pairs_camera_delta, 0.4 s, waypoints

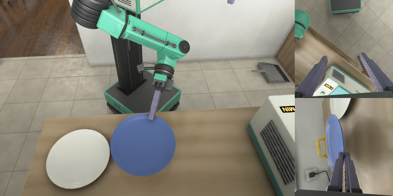R 15 62 652, -26 96 -13, 17 18 97, 4. L 271 -310 583, 1 64 77, 66 -58 47, 80. Camera 621, -2 -64 -77

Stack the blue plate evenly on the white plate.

R: position x=-133 y=+17 z=-18 rotation rx=-0.3 ry=+11.3 rz=+14.3 grip=-4 | L: position x=+0 y=+0 z=+0 rotation rx=-0.1 ry=+0.0 rz=+0.0
